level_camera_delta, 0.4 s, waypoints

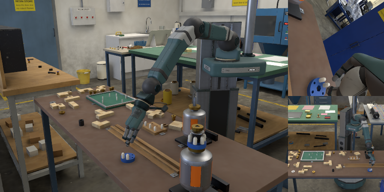R -64 489 977, -25 96 9, -44 -3 -90, 7, tips 15 31 124, 15 63 125, 7 44 73. Base. Camera 569, -1 29 96, 100 2 0

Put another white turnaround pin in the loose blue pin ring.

R575474641505499507499t500500500i500500500m500500501 B500500500
